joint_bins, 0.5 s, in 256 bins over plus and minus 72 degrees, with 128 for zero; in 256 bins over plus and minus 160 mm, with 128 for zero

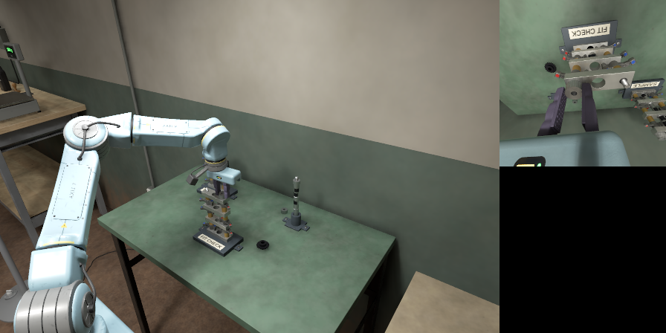R joints -50 55 -77 93 -97 -91 166, 592 75 205, 2 1 -100, -10 99 0, 24. Torso joints 493. Base. Camera -26 -592 767, 67 58 -47, 63 -77 -5

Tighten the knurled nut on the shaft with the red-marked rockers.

129 120 137 130 116 138 82 140 127 128 128 128
